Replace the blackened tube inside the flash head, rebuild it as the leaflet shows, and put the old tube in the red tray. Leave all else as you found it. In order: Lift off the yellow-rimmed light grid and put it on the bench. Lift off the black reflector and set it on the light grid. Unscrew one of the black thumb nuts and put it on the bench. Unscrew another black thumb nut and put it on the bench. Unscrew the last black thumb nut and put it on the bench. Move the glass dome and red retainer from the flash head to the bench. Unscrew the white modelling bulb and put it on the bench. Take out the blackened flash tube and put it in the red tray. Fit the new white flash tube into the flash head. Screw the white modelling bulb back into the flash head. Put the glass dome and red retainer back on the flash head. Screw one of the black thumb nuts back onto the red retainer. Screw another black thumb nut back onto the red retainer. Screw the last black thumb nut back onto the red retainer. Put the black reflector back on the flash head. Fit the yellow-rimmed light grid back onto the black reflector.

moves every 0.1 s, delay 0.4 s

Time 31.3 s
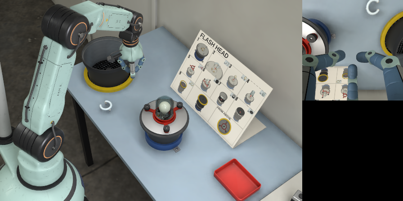C549 R485789538501600501491499600022t500478645i515509644m485509644e442684475

R518500468
R513508476
R506516489
R502526497
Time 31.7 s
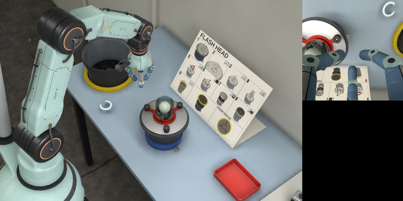C549 R493786523501600501491499600032t500476646i520512647m480511646e441681468

R501535499
R500532500
R500524500
R500514500
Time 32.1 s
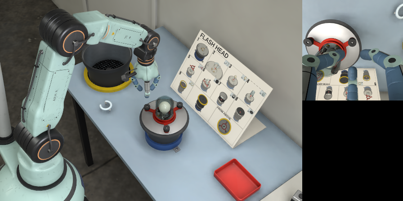C549 R497793517500600500491500600032t500476647i521512647m479512646e444682468

R500506500
hold
hold
R500509499
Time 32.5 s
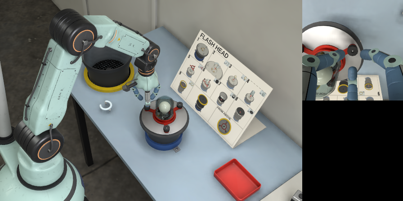C549 R497804517501600500491500600032t500476647i521512647m479512646e448685472

R500518499
R501520500
R502516502i499500500
R506510508t500505498i493496497m506497497
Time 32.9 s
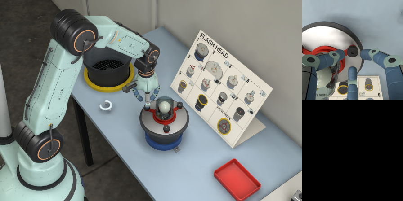C549 R497806516501600500491500600032t500476647i521512647m479512646e449685473

R510504513501501500500t500503500i498499500m502499500
R509500505t500507498i492495497m508495497
R505500493t500515494i486492493m514492493
R498500483t500518491i480488487m520488488
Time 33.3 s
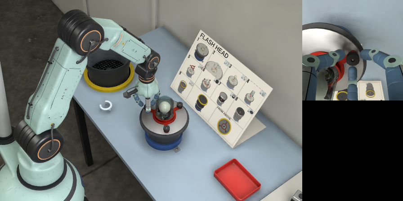C549 R498813518501600500491500600030t500477646i519511646m480511646e453689477

R493500478t500497501i504499501m494503503
R489499482t500490504i507496502m488507507
R485499489499499501500t500488506i511490503m486508507
R483500503t500495503i508485502m492506504
